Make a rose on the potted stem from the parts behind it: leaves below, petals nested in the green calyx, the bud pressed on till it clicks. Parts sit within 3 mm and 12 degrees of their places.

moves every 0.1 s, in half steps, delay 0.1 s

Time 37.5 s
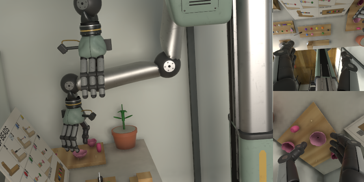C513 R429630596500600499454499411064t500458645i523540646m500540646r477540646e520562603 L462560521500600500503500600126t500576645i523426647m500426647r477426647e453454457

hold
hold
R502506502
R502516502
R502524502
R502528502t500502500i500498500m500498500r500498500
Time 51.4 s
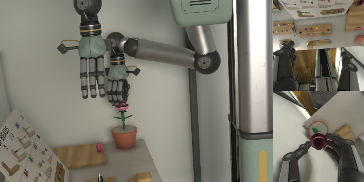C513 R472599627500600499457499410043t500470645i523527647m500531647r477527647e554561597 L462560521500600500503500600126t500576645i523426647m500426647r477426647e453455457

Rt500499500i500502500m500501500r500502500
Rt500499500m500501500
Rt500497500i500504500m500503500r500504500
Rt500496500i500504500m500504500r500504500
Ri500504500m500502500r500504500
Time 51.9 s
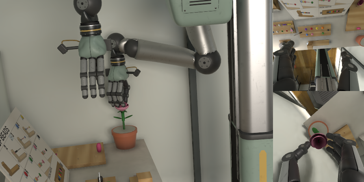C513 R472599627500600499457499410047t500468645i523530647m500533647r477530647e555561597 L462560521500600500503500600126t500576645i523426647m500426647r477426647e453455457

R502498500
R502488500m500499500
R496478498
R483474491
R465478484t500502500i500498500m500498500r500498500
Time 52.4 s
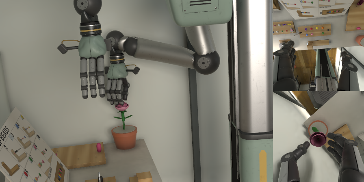C513 R470595626499600499457498410051t500466645i523533647m500534647r477533647e552561598 L462559521500600500503500600126t500576645i523426647m500426647r477426647e453455457

R443496475t500504500i500496500m500495500r500495500
R426514465i500498500m500498500r500498500
R416524463t500501500i500499500m500499500r500499500
R410526459500502500500t500501500i500499500m500499500r500499500
R410524459t500504499i500498499m500497499r500497499
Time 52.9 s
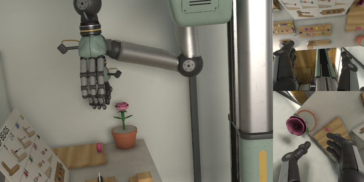C513 R451598618500600499457499410045t500468645i523531647m500531647r477530647e540563603 L462560521500600500503500600126t500576645i523426647m500426647r477426647e453455457

R408526458500502502500t500501500i500498500m500498500r500498500
R410528457t500502500r500499500
R410528457t500499500m500499500
R412532457500502502500
R416538457
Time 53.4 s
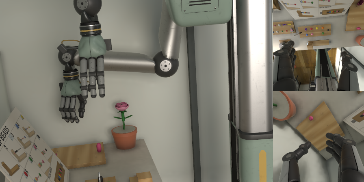C513 R426607607500600499455499411041t500470645i523529647m500529647r477528646e518562605 L462560521500600500503500600126t500576645i523426647m500426647r477426647e453454457

R428544460
R438546460
R452548465
R464550470500502502500t500501500
R477546475
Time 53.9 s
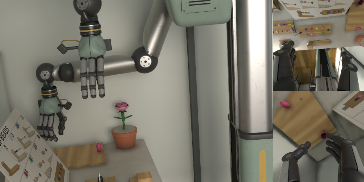C513 R406621595500600500454500411042t500469645i523529647m500529647r477528646e497555602 L462560521500600500503500600126t500576645i523426647m500426647r477426647e453454457

R489538481
R499528488
R502516494
R502506498
hold
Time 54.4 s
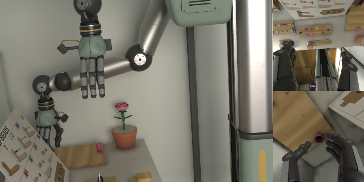C513 R405628592500600499454500411041t500470645i523529647m500529647r477528646e494554601 L462560521500600500503500600126t500576645i523426647m500426647r477426647e453454457

hold
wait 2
R502506500
R502516500
R502522500
R500526500t500502500i500498500m500498500r500498500
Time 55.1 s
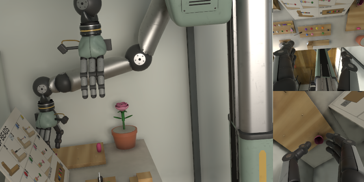C513 R405631592500600499454499411041t500470645i523529647m500529647r477528646e493553601 L462560521500600500503500600126t500576645i523426647m500426647r477426647e453454457

R500520500i500499500m500499500r500499500
R502512500t500503500i500498500m500498500r500498500
R502504500t500501500i500499500m500499500r500499500
R502500500t500503500i500498500m500498500r500498500
Rt500500501i500499500m500499500r500499500
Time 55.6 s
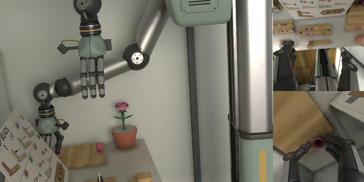C513 R404635592500600499454499411037t500472645i523527647m500527646r477527646e492552601 L462560521500600500503500600126t500576645i523426647m500426647r477426647e453454457

Rt500501500i500498500m500499500r500499500
Rt500504500i500495500m500496500r500496500
Rt500505500m500495500r500495500
Rt500505500i500496500m500495500
Rt500502499i500499500m500499500r500499500
Rt500503499
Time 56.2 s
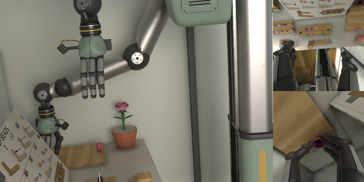C513 R404635592500600499454499411029t500476645i523521647m500523647r477521646e492552601 L462560521500600500503500600126t500576645i523426647m500426647r477426647e453454457

R502496500t500504499i500498500m500497499r500499500
R502488500
R502474500m500496499
R502452500
R504434502
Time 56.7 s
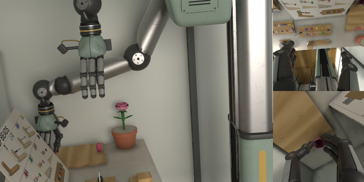C513 R404631592500600499454499411029t500477645i523519647m500524647r477521646e493553601 L462560521500600500503500600126t500576645i523426647m500426647r477426647e453454457

R504430502
R508434504
R523440511
R543446523
R564448534
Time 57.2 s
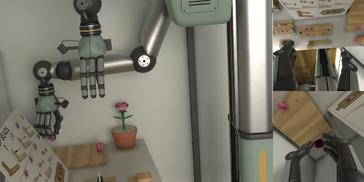C513 R408614594499600499454499411029t500477645i523519647m500524647r477521646e498555602 L462560521500600500503500600126t500576645i523426647m500426647r477426647e453454457

R578450539
R586456543500498500500
R587462545e571518514
R589466547500498498500
R591468548
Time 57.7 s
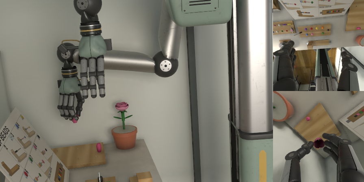C513 R432601607499600499455499411029t500477645i523519647m500524647r477520646e521563605 L462559521500600500503500600126t500576645i523426647m500426647r477426647e453454457

R591470546500498500500
R591470546500498502500
R591470546500498502500
R590470543500498502500
R580478539
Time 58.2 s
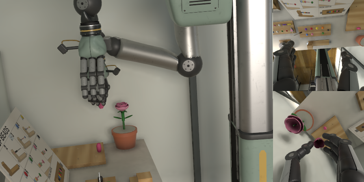C513 R457592619496600499457497410029t500477645i523519647m500524647r477520646e543563601 L462560521500600500503500600126t500576645i523426647m500426647r477426647e453455457

R568486536500500500500
R554492529
R543498521
R529502514502500496500
R517500509502500494500
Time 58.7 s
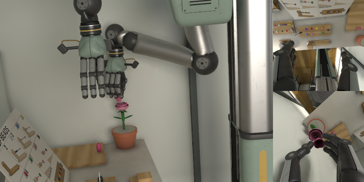C513 R471591626497600499457498410029t500477645i523519647m500524647r477520646e553561597 L462560521500600500503500600126t500576645i523426647m500426647r477426647e453455457

R510500505500500494500
hold
hold
hold
R504508500
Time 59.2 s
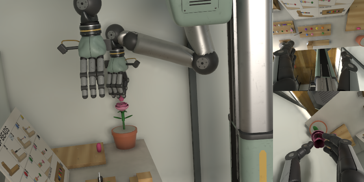C513 R472591627500600499457499410029t500477645i523519647m500524647r477520646e553561598 L462560521500600500503500600126t500576645i523426647m500426647r477426647e453455457

R504516502
R502516502
R500512500
R500510500
R502506500
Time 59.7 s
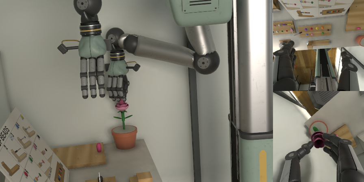C513 R472594627500600499457499410029t500477645i523519647m500524647r477520646e554561598 L462560521500600500503500600126t500576645i523426647m500426647r477426647e453455457

hold
hold
hold
R502506500
R502510500t500502500
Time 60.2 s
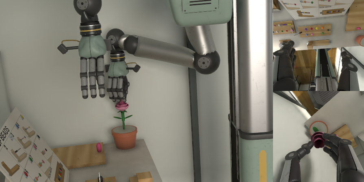C513 R472595627500600499457499410029t500477645i523519647m500524647r477520646e554561598 L462560521500600500503500600126t500576645i523426647m500426647r477426647e453455457

R502510500t500501500m500499500
R502508500t500499500m500501500
Ri500501500r500501500
Rt500499500i500502500m500501500r500502500
Rt500499500m500501500
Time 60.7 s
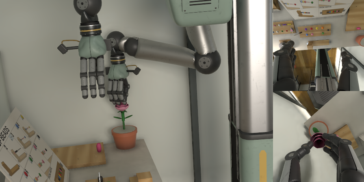C513 R472598627500600499457499410031t500476645i523520647m500525647r477521646e555561597 L462560521500600500503500600126t500576645i523426647m500426647r477426647e453455457

Rt500497500i500504500m500503500r500504500
Rt500496500i500504500m500504500r500504500
Ri500505500m500502500
Rm500500499r500502500
R502496498m500498500
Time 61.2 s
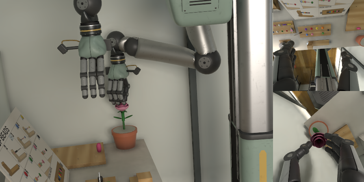C513 R472598627500600499457499410038t500473645i523525647m500528647r477525646e555561597 L462560521500600500503500600126t500576645i523426647m500426647r477426647e453455457

R500488498500500502500m500499500r500501500
R498478496
R487474487500500502500
R471476476t500502500i500498500m500498500r500498500
R454492463t500506500i500495500m500494500r500495500
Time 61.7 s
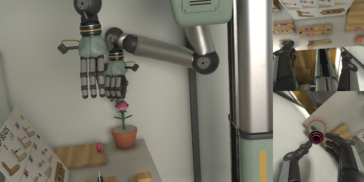C513 R468592624498600499457498410037t500472645i523526647m500527647r477526646e552562599 L462559521500600500503500600126t500576645i523426647m500426647r477426647e453455457

R441510452
R441520452500502500500t500501500i500499500m500499500r500500501
R446526457t500504499i500498500m500498500r500498500
R456536463500502502500t500501500m500498500
R464550468t500503499
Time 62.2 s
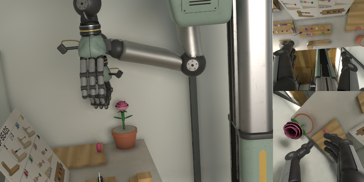C513 R454597613499600499456499410027t500477645i523522647m500522647r477522647e543563603 L462560521500600500503500600126t500576645i523426647m500426647r477426647e453455457

R471564474500502504500t500501500i500499500
R479572481t500499500r500499500
R487576487t500499500
R492572492500502502500
R496560496
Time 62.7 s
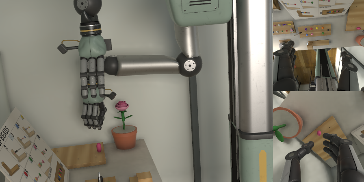C513 R447619607497600500454499411025t500478645i523521647m500520647r477521647e539563605 L462560521500600500503500600126t500576645i523426647m500426647r477426647e453454457

R500544500
R502530500
R502518500500500502500
R502506498
hold
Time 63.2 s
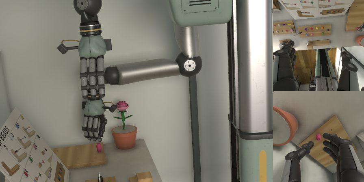C513 R446626607496600500454498411025t500478645i523521647m500520647r477521647e539563605 L462560521500600500503500600126t500576645i523426647m500426647r477426647e453454457

hold
hold
R502508502
R502516502
R502524500
R502526500t500501500i500498500m500498500r500498500
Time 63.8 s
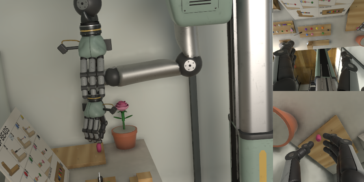C513 R446629607496600500454498411025t500478645i523521647m500520647r477521647e539563605 L462560521500600500503500600126t500576645i523426647m500426647r477426647e453455457

R502522500i500499500m500499500r500499500
R500512500t500503499i500498499m500498499r500498499
R502504500t500502500i500498500m500499500r500499500
R502500500i500499500m500498500r500499500
Rt500500501m500499500
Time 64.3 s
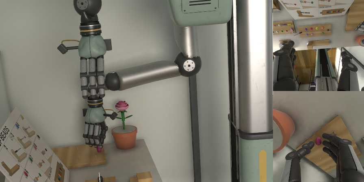C513 R446634607496600500454498411021t500480644i523519646m500519646r477519646e539563605 L462560521500600500503500600126t500576645i523426647m500426647r477426647e453454457

Rt500503500i500497500m500496500r500496500
Rt500504500i500496500m500495500r500496500
Rt500505500i500496500r500496500
Rt500505500i500496500m500495500r500496500
Rt500505500i500496500m500497500r500496500
Rt500502499i500500499m500498499r500500499
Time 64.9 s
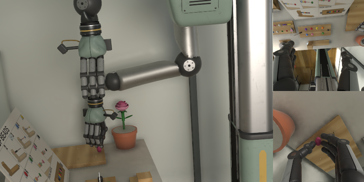C513 R446634607496600500454498411012t500484645i523514646m500514647r477513646e539563605 L462560521500600500503500600126t500576645i523426647m500426647r477426647e453454457

Ri500501500r500501500
R502498500t500504499i500499500m500495499r500499500
R502488500t500504499m500495499
R502474500
R502452500
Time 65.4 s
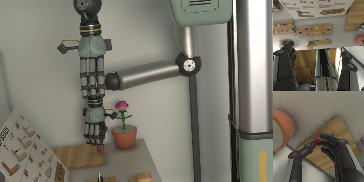C513 R446633607496600500454498411011t500485645i523512646m500514647r477512646e539563605 L462560521500600500503500600126t500576645i523426647m500426647r477426647e453455457

R502432500t500503499
R502414500
R502402500
R502398500498498500500e486502499
R504398502e484502501
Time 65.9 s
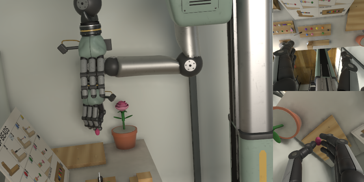C513 R447610607496600499454498411011t500485645i523512646m500514647r477511646e539564604 L462560521500600500503500600126t500576645i523426647m500426647r477426647e453455457

R511410509500498502500
R521422515500498504500
R533442522500498504500
R540458530500498504500
R552476539
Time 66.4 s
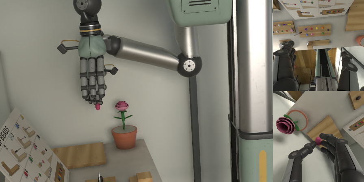C513 R452589611493600499456495410011t500485645i523512646m500514647r477511646e542563603 L462560521500600500503500600126t500576645i523426647m500426647r477426647e453455457

R559490544
R561498546
R557502544
R548504537502498498500
R536504528502498496500
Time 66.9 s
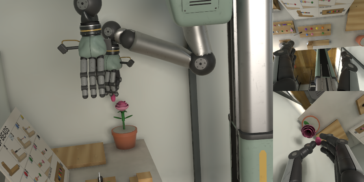C513 R466587622492600498456495410011t500485645i523512646m500514647r477511646e552562598 L462559521500600500503500600126t500576645i523426647m500426647r477426647e453455457

R525502520500500494500
R515502511500500494500
R508500504
R504500502
hold
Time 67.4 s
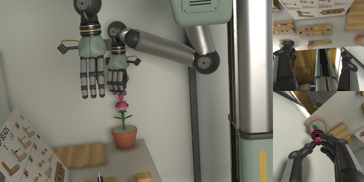C513 R472588627496600499457497410011t500485645i523512646m500514647r477511646e554561598 L462560521500600500503500600126t500576645i523426647m500426647r477426647e453455457

Rm500494498
R502500498
R500512498
R500522498
R500518500
R500512502
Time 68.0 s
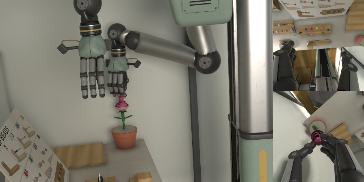C513 R472591627496600499457497410011t500485645i523512646m500514647r477511646e555561598 L462560521500600500503500600126t500576645i523426647m500426647r477426647e453455457

R502508500
R502506498
hold
R502500500
hold
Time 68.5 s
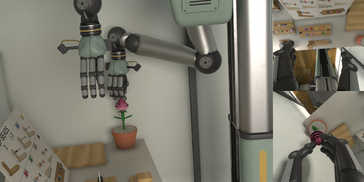C513 R471593627496600499457497410011t500485645i523512646m500514647r477511646e556561597 L462560521500600500503500600126t500576645i523426647m500426647r477426647e453455457

hold
R502504500t500505498i500499499m500493497r500499499
R502512500i500498499m500492497r500498499
R504514500
R504512500
R502512500
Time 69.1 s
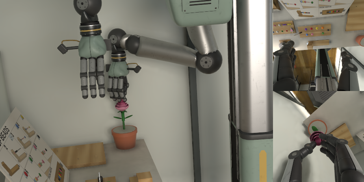C513 R471595627496600499457497410010t500485645i523510645m500514647r477510645e556561597 L462560521500600500503500600126t500576645i523426647m500426647r477426647e453455457

Rm500493498
hold
R502510502
hold
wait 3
R502502500
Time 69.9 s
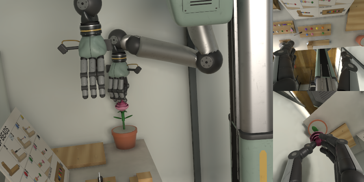C513 R472596627496600499457497410010t500486644i523510645m500514647r477510645e556560597 L462560521500600500503500600126t500576645i523426647m500426647r477426647e453455457

R502494498t500503500i500500501m500493498r500501501
R502492498
R502492500i500501500
R502494500
hold
